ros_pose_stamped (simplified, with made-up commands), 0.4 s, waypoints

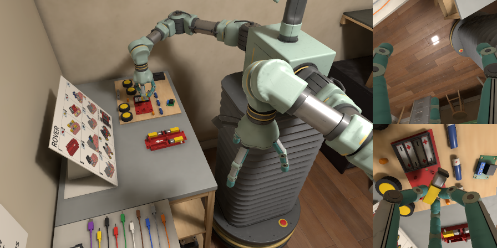R 503 -330 77, 0 0 -100, -68 73 0, 18, tips 0 -21 146, 11 8 144, -14 9 145. L 333 369 313, 0 0 -100, 0 -100 0, 142, tips 0 82 147, 71 -41 147, -71 -41 147. Base. Camera 596 734 825, -20 -72 -67, -96 28 -2
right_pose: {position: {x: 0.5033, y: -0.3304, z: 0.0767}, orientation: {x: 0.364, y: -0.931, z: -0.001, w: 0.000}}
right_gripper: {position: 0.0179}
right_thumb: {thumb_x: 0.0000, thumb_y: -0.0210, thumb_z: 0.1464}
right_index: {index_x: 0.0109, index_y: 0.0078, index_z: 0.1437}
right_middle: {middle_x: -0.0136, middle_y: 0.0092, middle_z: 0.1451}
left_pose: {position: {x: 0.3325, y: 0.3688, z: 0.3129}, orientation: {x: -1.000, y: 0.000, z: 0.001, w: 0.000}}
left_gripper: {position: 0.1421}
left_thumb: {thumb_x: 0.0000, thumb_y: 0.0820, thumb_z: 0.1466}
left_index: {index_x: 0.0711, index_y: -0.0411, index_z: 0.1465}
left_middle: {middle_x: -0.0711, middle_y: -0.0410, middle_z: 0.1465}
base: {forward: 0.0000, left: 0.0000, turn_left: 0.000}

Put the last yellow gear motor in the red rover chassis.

right_pose: {position: {x: 0.5080, y: -0.2033, z: 0.0796}, orientation: {x: 0.212, y: -0.977, z: -0.003, w: 0.002}}
right_gripper: {position: 0.0028}
right_thumb: {thumb_x: 0.0000, thumb_y: -0.0044, thumb_z: 0.1388}
right_index: {index_x: 0.0079, index_y: -0.0002, index_z: 0.1408}
right_middle: {middle_x: -0.0035, middle_y: -0.0076, middle_z: 0.1361}
left_pose: {position: {x: 0.3326, y: 0.3691, z: 0.3128}, orientation: {x: -1.000, y: 0.000, z: 0.000, w: 0.000}}
